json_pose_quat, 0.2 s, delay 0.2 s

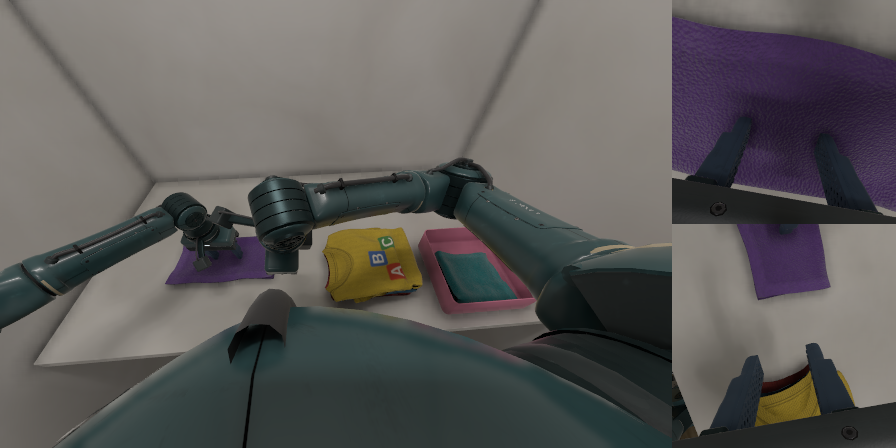R 367 22 961, 40 11 -91, 91 -18 37, 38. L 504 194 801, 14 -3 -99, 21 98 0, 56. Base. Head -14 50. Camera 104 -19 1334, 62 -16 -77, -24 -97 0
{"right": {"position": [0.367, 0.022, 0.961], "rotation": [0.088, 0.744, 0.634, 0.191], "gripper": 0.038}, "left": {"position": [0.504, 0.194, 0.801], "rotation": [0.071, 0.104, 0.992, -0.007], "gripper": 0.056}, "base": [0.000, 0.000, 0.000], "head": [-0.245, 0.873]}

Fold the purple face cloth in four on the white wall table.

{"left": {"position": [0.505, 0.193, 0.796], "gripper": 0.051}}
